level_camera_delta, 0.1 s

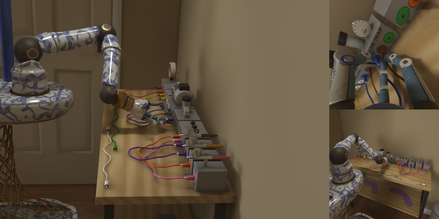R 31 613 1513, 89 44 16, -43 90 -6, 16, tips 0 -32 147, 7 3 146, -7 3 146. Base. Camera 660, 2 35 94, 100 -6 0

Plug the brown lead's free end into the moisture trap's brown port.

R501505500501501495484t500501500i495495496m509495496 B500500500
